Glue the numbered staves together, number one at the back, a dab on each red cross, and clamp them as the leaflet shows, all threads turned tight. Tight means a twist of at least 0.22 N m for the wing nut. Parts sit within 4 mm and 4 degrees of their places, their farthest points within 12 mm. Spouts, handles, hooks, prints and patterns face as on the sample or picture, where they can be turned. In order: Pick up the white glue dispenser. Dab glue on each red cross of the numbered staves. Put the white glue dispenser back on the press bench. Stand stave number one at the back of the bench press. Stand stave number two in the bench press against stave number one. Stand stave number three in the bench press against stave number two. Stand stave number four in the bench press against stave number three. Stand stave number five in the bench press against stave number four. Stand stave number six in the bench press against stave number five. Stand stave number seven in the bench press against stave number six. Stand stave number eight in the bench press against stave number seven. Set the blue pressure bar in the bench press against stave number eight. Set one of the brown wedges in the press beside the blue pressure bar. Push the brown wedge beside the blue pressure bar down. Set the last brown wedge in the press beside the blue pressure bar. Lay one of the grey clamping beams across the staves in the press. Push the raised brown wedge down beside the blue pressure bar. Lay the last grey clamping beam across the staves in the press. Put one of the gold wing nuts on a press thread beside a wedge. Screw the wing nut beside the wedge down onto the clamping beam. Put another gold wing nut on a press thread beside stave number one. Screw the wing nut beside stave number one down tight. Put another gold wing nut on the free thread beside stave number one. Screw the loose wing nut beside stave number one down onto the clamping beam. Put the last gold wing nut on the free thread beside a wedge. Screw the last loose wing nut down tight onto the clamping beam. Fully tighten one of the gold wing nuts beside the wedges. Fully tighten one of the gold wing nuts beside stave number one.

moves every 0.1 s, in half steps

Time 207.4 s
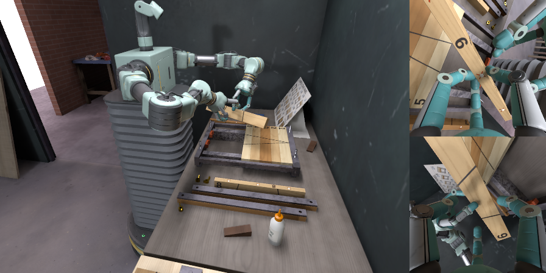C529 R526601505557555561418542538081t500451646i542524647m458524647e469563403 L536607515460581457445441441014t500524647i508491642m496491643e534564607

hold
R498498503 L499498504
Lm509516490
hold
hold
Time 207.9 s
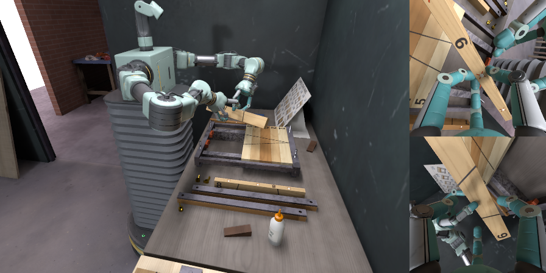C529 R526601505557555561418542538081t500451646i542524647m458524647e469563403 L536608516460581457445441441014t500524647i508491642m496491643e534564607

R496498502
hold
R506506509501502498500
R522518521502504497500
R534528532502506497500
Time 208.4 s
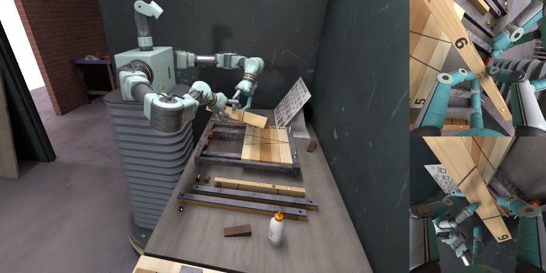C529 R528603507558554561419543539081t500451646i542524647m458524647e471565405 L536608516460581457445441441014t500524647i508491642m496491643e534564607

R536530536 L499496502499500502500
R526522529498502499500
R513510517
hold
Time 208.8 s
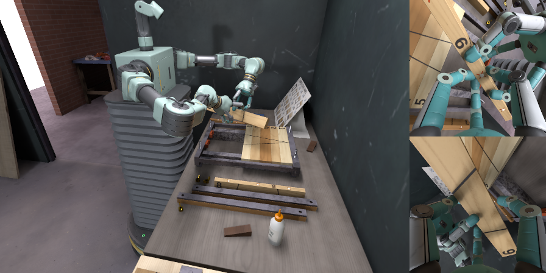C529 R534608512559554560420543541081t500451646i542524647m458524647e477571410 L537608516459580456446440441014t500524647i508491642m496491643e534564607

hold
hold
hold
hold
Rt500505500i496498500m504498500
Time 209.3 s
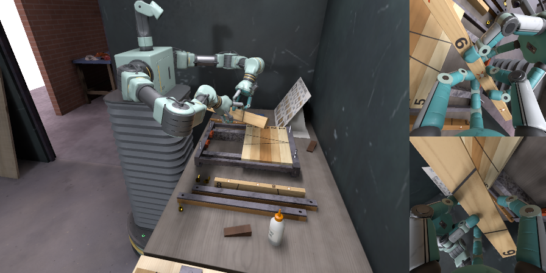C529 R533608512559554560420543541081t500451646i542524647m458524647e477571410 L536608516459580456446440441014t500524647i508491642m496491643e534564607

R496498502
Rt500505500i495498500m504498500
Rt500505500i495498500m504497500
Rt500505500i496497500m504497500
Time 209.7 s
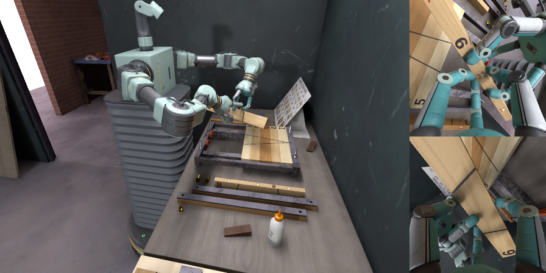C529 R533608512559554560420543541071t500457647i537522647m462522647e477571410 L536608516459580456446440441014t500524647i508491642m496491643e534564607

Rt500505500i496497500m505497500
Rt500499500i500499500m505498500
Rm505498500
Rm506498500
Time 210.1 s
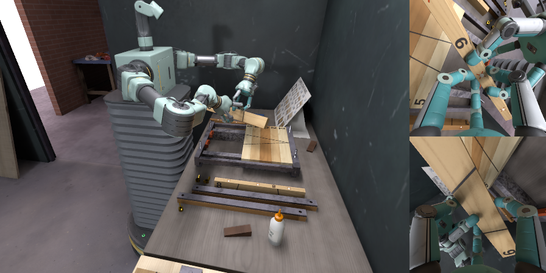C529 R533608512559554560420543541067t500458647i537521647m465519647e477571410 L537608516459580456446440441014t500524647i508491642m496491643e534564607

hold
Rt500504500i495497499m505498499
Rt500511498i485492497m514493496
Rt500518496i477488493m522489492
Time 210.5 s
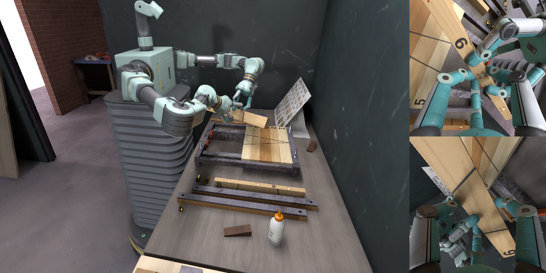C529 R533608512559554560420543541060t500461646i536521647m469514646e477571410 L536608516459580456446440441014t500524647i508492642m496492643e534564607

Rt500518495i476487492m522489491 Li490510493m509517490
Rt500518495i473484490m522493492
Ri473482490m519499495
Rt500513496i475481491m517503496
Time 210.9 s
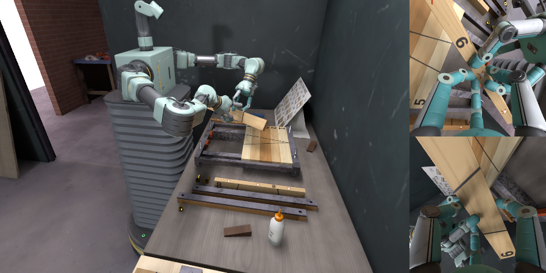C529 R533608512559554560420543541051t500468645i535523647m475506644e477571410 L536608516459580456446440441014t500525647i508492642m496492643e534564607

Rm517504495
Ri476480490m518505495
L498496503t500485494i493507495m509509493
Ri475480490m518506495 Lt500495498i498502498m502504498
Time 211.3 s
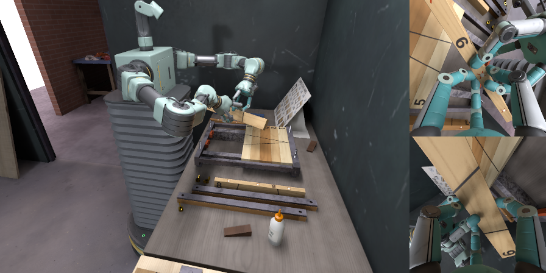C529 R533607512559554560420543541051t500468645i537522647m476508644e477571410 L536608516459580456446440441014t500525647i508492642m496492643e534564607

Lt500501500i501500500m499500500
Lt500502500i502499500m498499500
Rt500511496m517506495 Lt500503500i503499500m497499500
Rt500511496i470484490m514495494 Lt500504500i503498500m497498500
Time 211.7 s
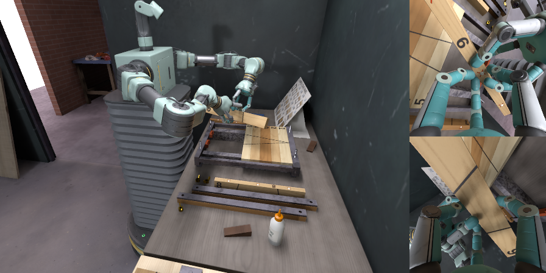C529 R533608512559554560420543541051t500470645i540521647m479511644e477571410 L536608516459580456446440441020t500528648i510491642m493491643e534564607

Lt500507499i512495502m484493502
L497498500t500503499i513495503m483494502
Rm514499495 Lt500499499i511496503m486496502
Ri472482490m515501495 Li507498502m492499501
